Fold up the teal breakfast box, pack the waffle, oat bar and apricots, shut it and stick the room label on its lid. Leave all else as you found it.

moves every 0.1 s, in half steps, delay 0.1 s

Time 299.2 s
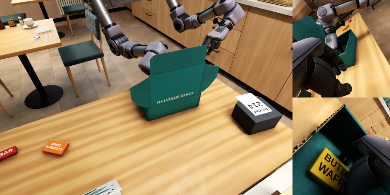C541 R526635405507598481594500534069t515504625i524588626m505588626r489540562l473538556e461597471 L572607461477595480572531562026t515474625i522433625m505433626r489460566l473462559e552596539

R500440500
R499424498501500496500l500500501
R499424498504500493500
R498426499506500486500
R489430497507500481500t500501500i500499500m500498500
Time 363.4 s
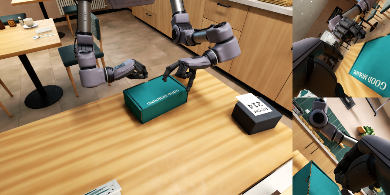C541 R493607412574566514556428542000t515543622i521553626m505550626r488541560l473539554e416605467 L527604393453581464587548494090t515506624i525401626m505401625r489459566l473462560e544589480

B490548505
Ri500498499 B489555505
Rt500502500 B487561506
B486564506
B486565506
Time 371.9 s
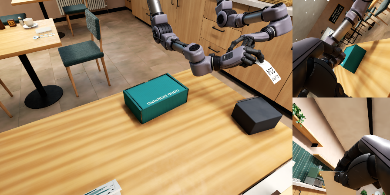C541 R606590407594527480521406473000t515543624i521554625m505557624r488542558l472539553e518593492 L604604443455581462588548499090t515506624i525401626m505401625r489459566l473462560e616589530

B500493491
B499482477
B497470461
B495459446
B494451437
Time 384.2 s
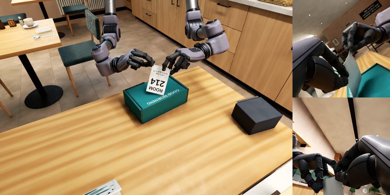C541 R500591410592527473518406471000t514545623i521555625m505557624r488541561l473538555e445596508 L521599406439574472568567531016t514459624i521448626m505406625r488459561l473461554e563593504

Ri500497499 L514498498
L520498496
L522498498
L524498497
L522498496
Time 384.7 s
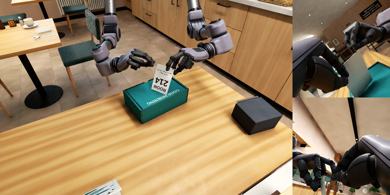C541 R500591410592527473518406471000t514545623i521555625m505557624r488541561l473538555e445596508 L525598406439574472568567531016t514459624i521448626m505406625r488459561l473461554e566593503

R500494500 L527496500t501498499i500502499m500503500l500500501
R500484500 L536494510t501505500i501493501m500512501r500501502l500501503
R501476502 L545492518t500512500i501492499m500522500r500501505l500501504
R501474502 L548492521t500514501i501486500m500523500l500501504
R500480500 L536494516i501486499m500515499
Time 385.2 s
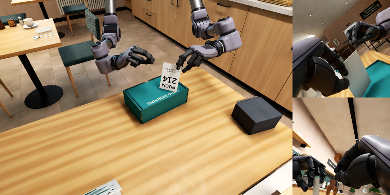C541 R500588410592527473518406471000t514545623i521555625m505557624r488541561l473538555e445596508 L534597408439574472568567531018t515466624i521443625m505422626r489460564l473462558e573592505

Lt500505500i501488499
L502498501i501492499
hold
Lt500495500i500501501m500503500
Li500502501m500505500
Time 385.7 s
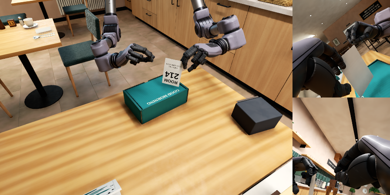C541 R500586410592527473518406471000t514545623i521555625m505557624r488541561l473538555e445596508 L538596410439574472567567531028t515473624i523427624m505433625r489460566l473462559e578592507

R500498500 Li500503501m500505500
Lt500496500i500505500m500505500
Lt500496500i499505500m500505500
Lt500496500i499506500m500505500
Lt500496500i500505500m500505500
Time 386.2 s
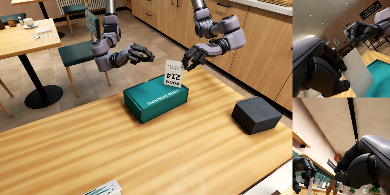C541 R500585410592527473518406471000t514545623i521555625m505557624r488541561l473538555e445596508 L538596410439574472568567531013t515466624i522434625m505441625r489460566l473462559e578592507

Lt500496500i499506500m500505500
Lt500496500i499506500m500505500
Lt500496500i499506500m500505500
Lt500496500i499506500
Lt500496500i499506500
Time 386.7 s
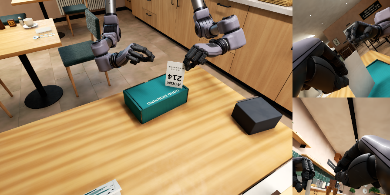C541 R500586410592527473518406471000t514545623i521555625m505557624r488541561l473538555e445596508 L538596410439574472568567531000t515460624i521443626m505448626r489460566l473462559e578592507

Lt500499500i500504500
Lt501491497i500505498m500505498r500500499l500500499
Lt502480492i499510496m500509495r500500497l500500498
Lt503476490i499511495m500511494l500500497
Lt502486494i499507497m500506496r500500497
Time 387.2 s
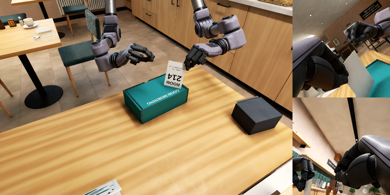C541 R500586410592527473518406471000t514545623i521555625m505557624r488541561l473538555e445596508 L538596410439574472567567531000t515456624i521447625m505451625r489459564l473462558e578592507

Rt501502500i500496499 Lt501497499i500502499m500501499r500500497l500500498
Lt500499499i500501499m500500499l500500498
Lm500501500r500499497l500500498
R494504500501500502500t501502499i500497499 L500498500m500501500r500499499l500499498
R465526494500498513500 L500488500l500499499
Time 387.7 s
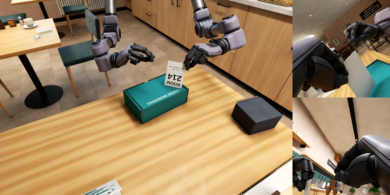C541 R500586410592527473518406471000t514545624i521555626m505557624r488541561l473538555e445596508 L538596410439574472567567531000t515457624i521446625m505450625r488459559l473462555e578592507

R432546489499496525500 L500476500r500500501l500499500
R413552482498496530500 L498470499
R413550474497498532500 L498472499
R415548460495504533500 L500482500
R421544450495510531500
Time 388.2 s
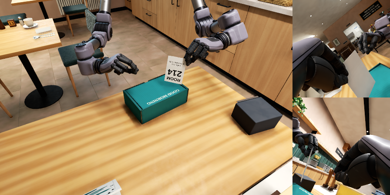C541 R481598405584547474541413473000t514545623i521555626m505557624r488541561l473538555e434591503 L538590410439574472568567531000t515457624i521446625m505450625r488459560l473461554e578591506

R435556450496520528500
R452570458499526525500
R466588483502526522500
R476594503506522519500 Li500503499
R494582514
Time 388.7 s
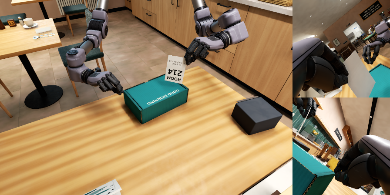C541 R465617395565564459554423465000t514545623i521555626m505557624r488541561l473538555e429585498 L538589410439574472568567531000t515457624i521446625m505450625r488459560l473461554e578591505

R511558516501504504500
R522530527
R529512542501498502500
R530502552500496500500
R528500552500496500500t501501499 Lm500502499
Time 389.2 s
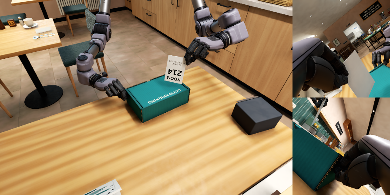C541 R469628403561567459556426463000t514545623i521555626m505557624r488541561l473538555e432593506 L538590410439574472568567531000t515457624i521446625m505450625r488459560l473461554e578591505

R527500550500494500500
R531500549500494500500i500498499
R534500546499494498500t501502500
R538500545499494498500
R542500542500494500500
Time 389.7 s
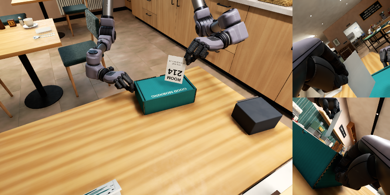C541 R478628416563567461557426465000t514545623i521554625m505557624r488541561l473538555e435602519 L538590410439574472568567531000t515457624i521446625m505450625r488459560l473461554e578591505

R543500539500494500500
R544500537500492500500
R548500534
R548500530502494499500
R544498529500494500500
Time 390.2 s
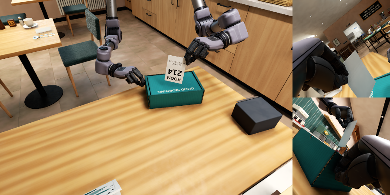C541 R489628427565567465559426468000t514545623i521555625m505557624r488541561l473538555e443607528 L538590410439574472567567531000t515457624i521446625m505450625r488459560l473461554e578591505

R511486522500494500500
R475468516
R469452507500494500500
R485442500499492498500
R501434496499492498500
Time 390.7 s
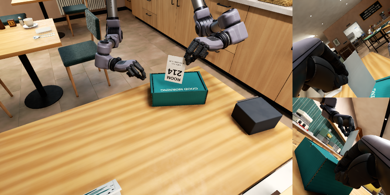C541 R489620431567567468561426471000t514545623i521555625m505557624r488541561l473538555e444608532 L537590410439574472567567531000t515457624i521446625m505450625r488459560l473461554e578591505

R503438497500492500500
R500462500
R498488501i500497499 L500500500
hold
hold
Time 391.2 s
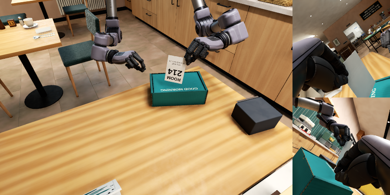C541 R489610431568567471562426474000t514545623i521555625m505557624r488541561l473538555e443607528 L538590410439574472567567531000t515457624i521446625m505450625r488459560l473461554e578591505

hold
R469486488501500502500
R439474476502500506500
R418480468502500508500
R413494467504502507500t501502499
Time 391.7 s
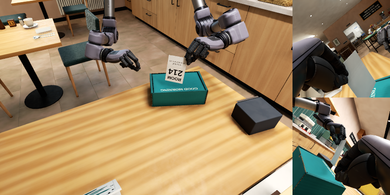C541 R481607428566569472564428474000t514545623i521555625m505557624r488541561l473538555e437605525 L538590410439574472567567531000t515457624i521446625m505450625r488459560l473461554e579591505

R412502470504504507500
R414500471502504506500
R444498481501502504500t501502500
hold
hold
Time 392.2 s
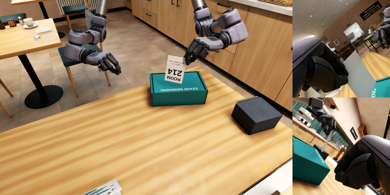C541 R462607421562573472567432471000t514545623i521555625m505557624r488541561l473538555e421599519 L537589410439574472567567531000t515457624i521446625m505450625r488459560l473461554e579591505

R502502501
hold
hold
B500497506
B499491518
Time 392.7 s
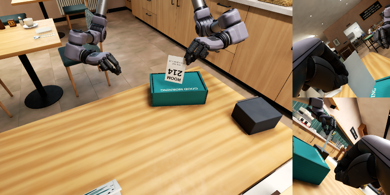C541 R462607421562573472567432470000t514545624i521555625m505557624r488541561l473538555e421599519 L538590410439574472567567531000t515457624i521446625m505450625r488459560l473461554e578591505

B498483532
B498476544
B498470555
B498465564
B498462570
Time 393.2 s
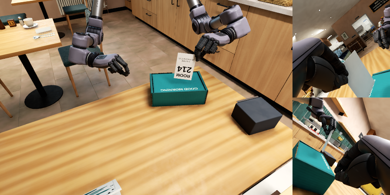C541 R473607418566573482570432481000t514545624i521555625m505557624r488541561l473538555e418599509 L550589418444574463562567541000t515457624i521446625m505450625r488459560l473461554e576591517

B498459575
B498460574
B498461572
B498463569
B498466564
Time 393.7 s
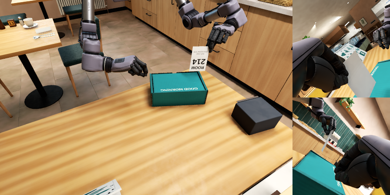C541 R493607416568573501573432501000t514545624i521555625m505557624r488541561l473538555e415599489 L567589437456574449548567556000t515457624i521446625m505450625r488459560l473461554e566591539

B498471554
B498477543
B499484530
B500492515
hold
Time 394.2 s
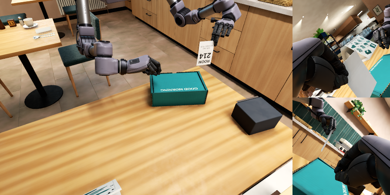C541 R506607417567573512572432513000t514545624i521555625m505557624r488541561l473538555e417599475 L575590450465574443538567563000t515457624i521446625m505450625r488459560l473461554e555591552

hold
hold
hold
hold
hold
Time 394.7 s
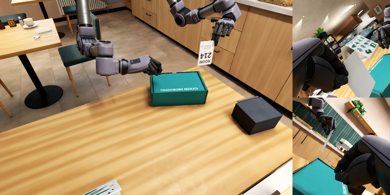C541 R506607417567573512572432513000t514545624i521555625m505557624r488541561l473538555e417599475 L575590450465574443539567564000t515457624i521446625m505450625r488459560l473461554e555591552

R479496479501502502500
R461494461499504504500 L497500497499502498500
R469494465 L475500478496508493500
L453498460492514486500
R499500498 L444498452488518481500
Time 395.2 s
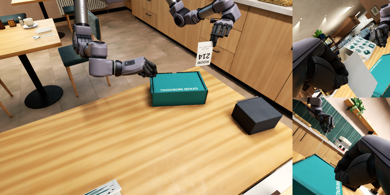C541 R500606411566574511573433512000t514545624i521555625m505557624r488541561l473538555e413596471 L572590447465574443543567560000t515457624i521446625m505450625r488459560l473461554e554591550

L445496449488518481500
L444498450490518480500
L444498452490518480500
L444498452488518481500
Rt501501499 L444498450488520481500
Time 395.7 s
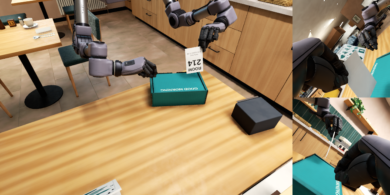C541 R500606411566574510573433512000t514545624i521555625m505557624r488541561l473538555e413596471 L557589434469574440564563544000t515457624i521446625m505450625r488459560l473461554e544588535

L444496450490520480500
L444498450490518480500
L442498451490518480500
L444498452490518480500
L444496452488518481500
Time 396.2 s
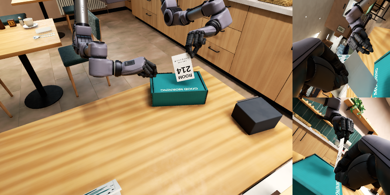C541 R500606411566574510573433512000t514545623i521555625m505557624r488541561l473538555e413596471 L541589420472573438581553525000t515457624i521446625m505450625r488459560l473461554e535580521

L449498455489516483500
L467500472495510489500
L489500491499504496500
hold
hold
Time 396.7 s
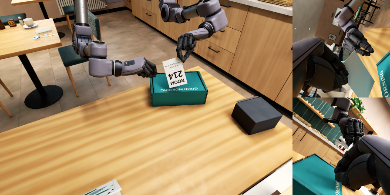C541 R500606411566574510573433512000t514545623i521555625m505557624r488541561l473538555e413596471 L533588412473572436588545514000t515457624i521446625m505450625r488459560l473461554e530572513

R500500500
hold
hold
Rt501503500i500497499
hold
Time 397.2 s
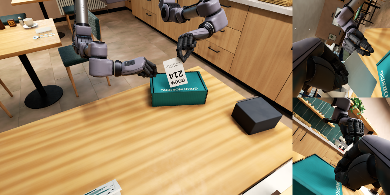C541 R501606412566574510573433512000t514545623i521555625m505557624r488541561l473538555e413596471 L533588412473572436588545514000t515457624i521446625m505450625r488459560l473461554e530572513

hold
L505514509
L507526517
Rt501502499 L509532522498500501500
L509530524496500501500
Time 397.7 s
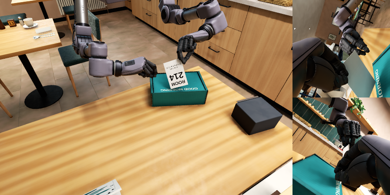C541 R501606412566574511573433512000t514545624i521555625m505557624r488541561l473538555e413596471 L534592415473572436588545514000t515457624i521446625m505450625r488459560l473461554e530575515

L512532526496500501500
L511530524496500501500
L511530522495500504500
L511532524495500504500
L513530521496500501500
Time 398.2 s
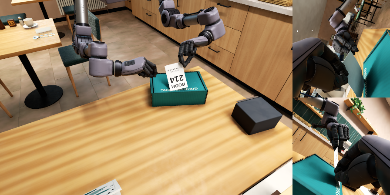C541 R501606411566574511573433512000t514545624i521555625m505557624r488541561l473538555e413596471 L537600421472569433587548512000t515457624i521446625m505450625r488459560l473461554e531582521

L510530520496500501500
L510532520495500504500
L510534520495500504500
Ri500498499 L509536518494500502500
Rt501501499 L509536516492500502500
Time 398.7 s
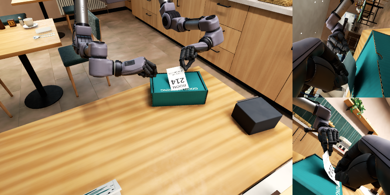C541 R501606412566574511573433512000t514545624i521555625m505557624r488541561l473538555e413596471 L539609427470565430586550510000t515457624i521446625m505450625r488459560l473461554e533587527

L509536516491500505500
L507534517489500505500
Ri500497500 L505520509
Rt501502500
hold
